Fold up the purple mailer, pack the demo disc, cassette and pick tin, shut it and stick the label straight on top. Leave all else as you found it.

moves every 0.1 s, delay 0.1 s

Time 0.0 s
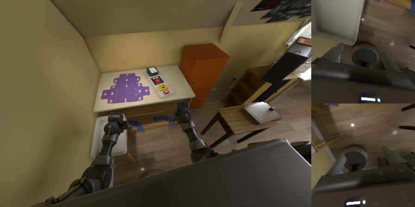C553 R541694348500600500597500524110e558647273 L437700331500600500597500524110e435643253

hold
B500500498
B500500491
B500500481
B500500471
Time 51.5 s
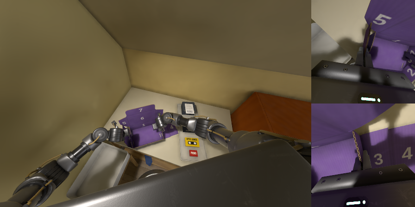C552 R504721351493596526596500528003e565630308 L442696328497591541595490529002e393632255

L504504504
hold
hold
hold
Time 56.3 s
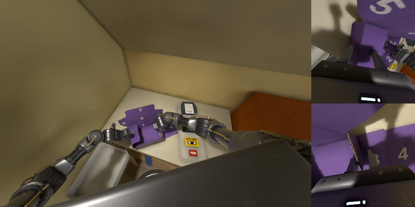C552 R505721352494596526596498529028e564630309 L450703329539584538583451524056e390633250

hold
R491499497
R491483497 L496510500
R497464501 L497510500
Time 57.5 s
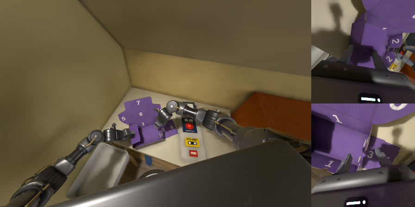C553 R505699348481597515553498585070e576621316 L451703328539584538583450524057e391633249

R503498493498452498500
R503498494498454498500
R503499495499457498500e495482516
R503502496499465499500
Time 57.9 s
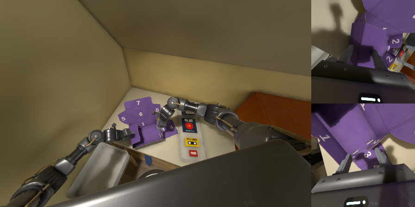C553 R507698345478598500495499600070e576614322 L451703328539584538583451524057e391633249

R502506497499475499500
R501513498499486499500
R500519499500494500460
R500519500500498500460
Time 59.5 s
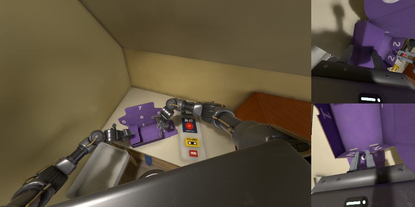C553 R508706344480598495470499595018e572615322 L450706328533587536586456526056e393634250

L495515499492500524500
L496516500493500526485
L498516505500499524500e521499521
L500518510507499521500e514498516
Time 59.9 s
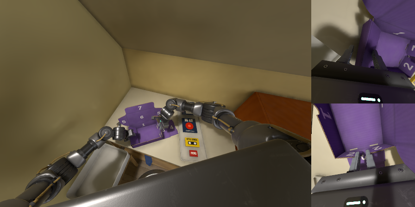C553 R507706344479598495470499595018e572615322 L448711328504595530595487529054e401634259

L501519514514498517500e508496514
L501517514517499514467e507495515
L498512510513499509500
L496507506
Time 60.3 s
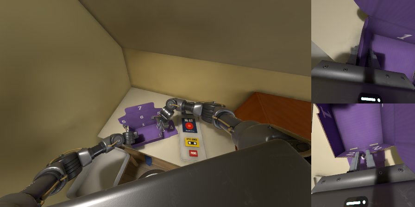C552 R508706345480598495470499596018e572615323 L448716332485587547596501529019e403632264

R499507499 L499505504502500500500
L499504503
L498504503
L497504502
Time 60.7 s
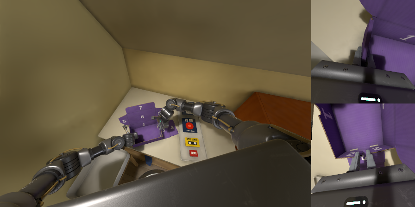C552 R507706344479598495470499595019e572615323 L447717332486587548596500528011e402631264

L498504503501499500497
L498504503
L498504503500499500500
hold
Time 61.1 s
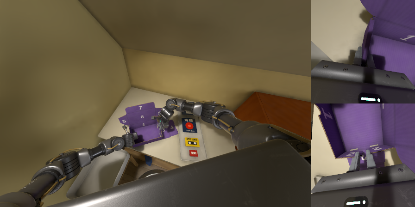C552 R507706344479598495470499595019e572615323 L447717332486586549596500528009e402631264

hold
hold
hold
hold
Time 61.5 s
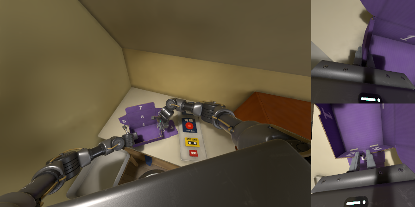C552 R507706344479598495470499596019e572615323 L447717332486586548596500528009e402631264

hold
L499508503
L498512503
L499519503
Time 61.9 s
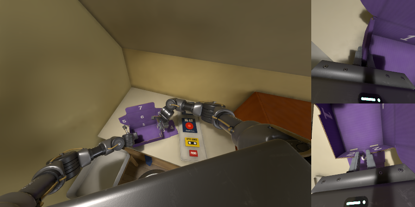C552 R507706345479598495470499596019e571615323 L447718333485586549596500529010e402632265

L499524502
L499528502
L499530501
L498518502
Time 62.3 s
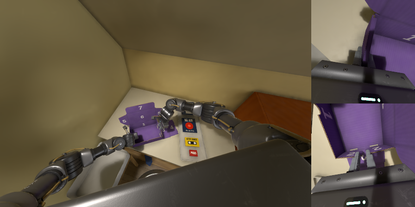C552 R507706346479598496471498596018e571615324 L447720334486587547596500529010e404632266

L498507502
L498505503
hold
hold
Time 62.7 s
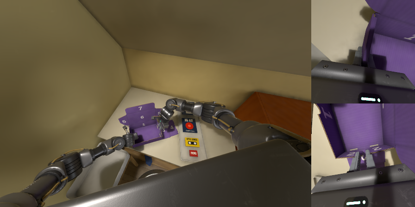C552 R507706344480598495470499596017e572615322 L447720332486588546596500529010e404633263

hold
hold
R500489500
R502474500499504500527
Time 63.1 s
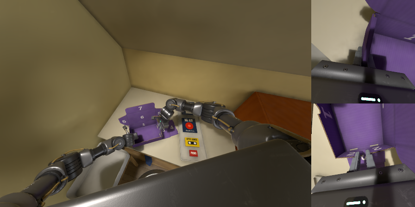C552 R508705344480598495471499596019e572614323 L447720332486588546596500529010e404633263

R506471502499517503500
R513480506499531505500
R518492507499540507500
R519498508499543508500
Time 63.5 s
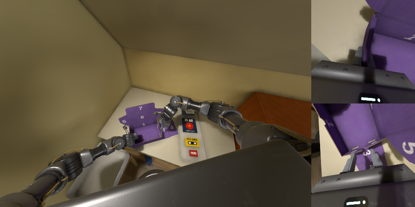C553 R512696345474596502504499600044e584615319 L447720332486588546596500529010e404632263

R520502508499543508500
R519502508499543508500
R520502508500544508500e528510473
R521502508500544507500
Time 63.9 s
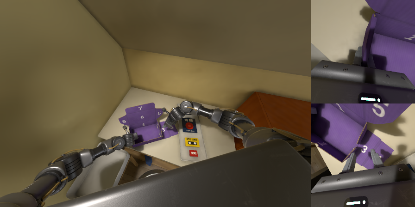C553 R519697348469593518559504581044e596620309 L447720332486588546596500529010e404633263

R522502509499544507500
R523505509498542507500
R529518510495533502500
R535533511490522497500
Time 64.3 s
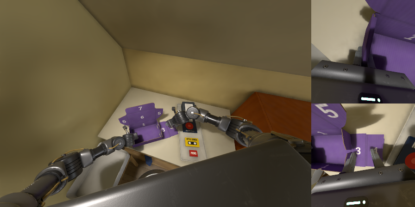C552 R529699351476592531592511538044e602624300 L447720332486588546596500529010e404633263

R535540511487511494500
R530537510487505494500
R517524506492501496500
R507510503
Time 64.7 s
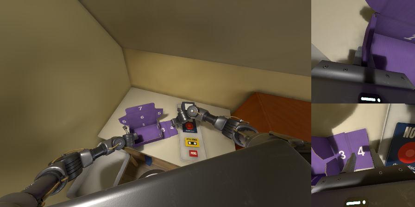C553 R541713354485597518596510527044e597624303 L447720331486588546596500529010e404632263

hold
hold
hold
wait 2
R500500500
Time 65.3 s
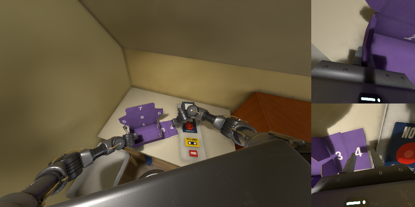C553 R541713354486597518596509527044e596624303 L447720332486588546596500529010e404633263

hold
hold
hold
R498510502
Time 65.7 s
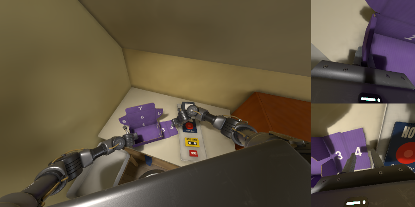C553 R541713354486597518596509527044e597624303 L447720332486588546596500529010e404633263

R497518503
R496520502499499500500
R498515502
R498511501
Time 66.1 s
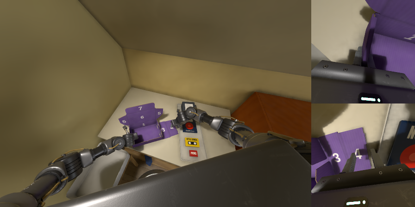C553 R540719355485597517596509528044e593626303 L447720332486588546596500529010e404633263

R497510500
R492507498
R487503497
R488502497500500500500
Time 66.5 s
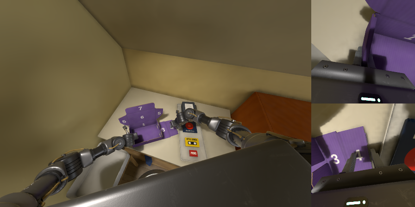C552 R538721354486597518596509528045e590627303 L447720332486588546596500529010e404633263

R493500499
R494496499
R494490499
R492484499499500502500e507494504
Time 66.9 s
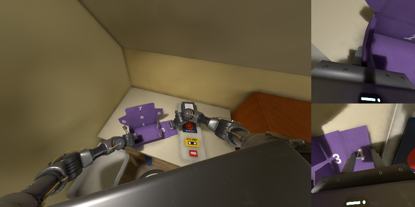C553 R537720354487597518596508527046e590627303 L447720332486588546596500529010e403632263

R489480498499500503500
R484476496498500506500
R478475495497499510500
R473476493496499514500
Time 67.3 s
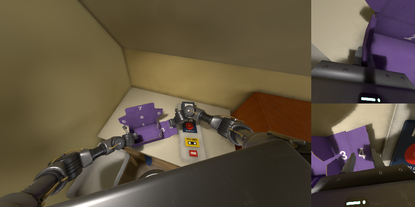C553 R534711353482597517595513527047e594625304 L446720332486588546596500529010e403632263

R467478491495499517500
R466483491494500520500
R467489492494500520500
R474500494496500514500
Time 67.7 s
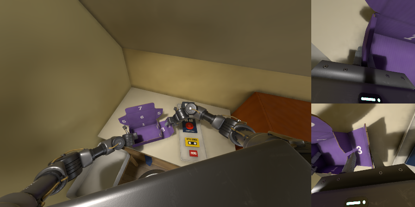C553 R523704350460591510590537526045e595626302 L447720332486588546596500529010e404632263

R483511496499500504500
R498521500503500490500
R509525503506500478500
R515523505507500473500
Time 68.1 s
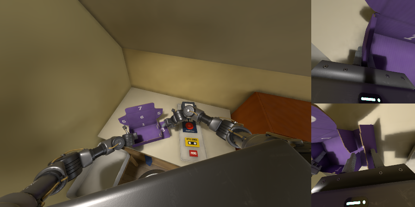C553 R520710349467594513592528527045e590628302 L447720332486588546596500529010e404632263

R515519506507500475460
R510512506508500484460
R505507505509500493460
R503503505511501499469
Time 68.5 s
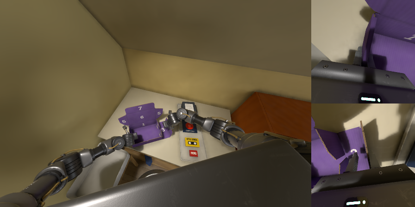C553 R524715351489597523596504528017e586629303 L447720332486588546596500529010e404632263

R502503505512501500500
R498503504511500501500
R497500503510500501500
R496490502506500502500e512496499
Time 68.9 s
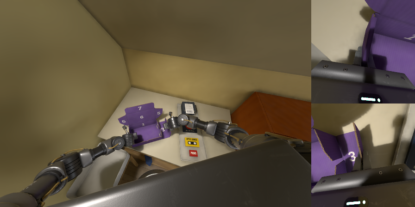C552 R525715352490593536596500528003e590630301 L446720332486588546596501529010e404632263

R494478501503500504500
R489468499501500506500
R483467497501500506500
R476470495501500506500
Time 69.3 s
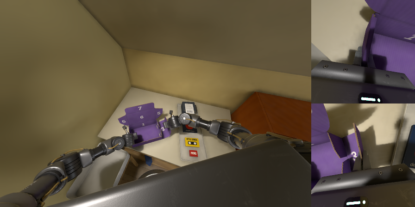C553 R522705351487592536596503527003e592628301 L446720332486587546596500529010e403632263

R471474494501500506500 L501505502
R467480493501500507500
R467487493501500507500e489503501
R475494495
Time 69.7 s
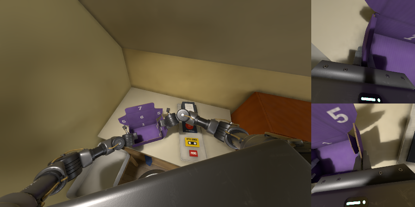C553 R512697348481592535596509527003e587630301 L446720332486587546596500529010e404632263

hold
hold
R499502502
hold
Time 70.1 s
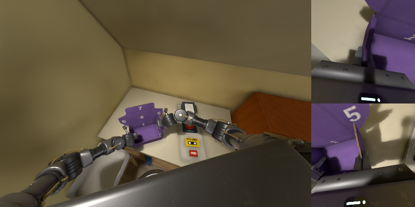C552 R509696348480591535596511527003e586630302 L447720332486587546596500529010e404632263

R506497503501500503516
R519489506499500507500
R534480510497500510500
R545475513494499512500
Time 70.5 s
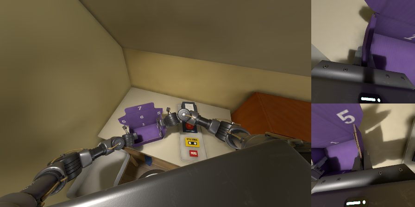C553 R516692349473590534595518527019e595627300 L447720332487587547596500529010e404632263

R551483515492498514540
R552498517490498515540
R547518514489498516538
R539534512488497518500
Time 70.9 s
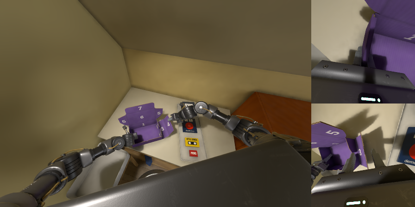C553 R535690355455587522588539526059e611619298 L447720332486587546596500529010e404632263

R526542507488496518500
R512544502489496517500
R494534497491497516500
R477519493493499517500
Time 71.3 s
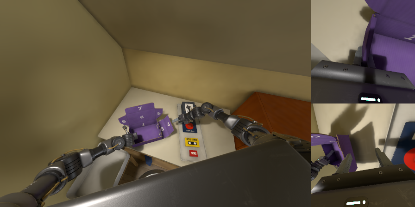C553 R541706355435576507575562522070e604621301 L447720332486588546596501529010e404632263

R466505491494500518500
R462499489494500518500
R461497490494500518500
R460496490495500517500
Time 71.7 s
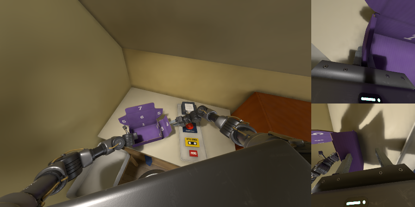C553 R528706352419558502558580517070e593625304 L447720332486588546596500529010e404632263

R461495490496500514500
R462495489497500510500
R463496490498500506500
R464497490499500502500
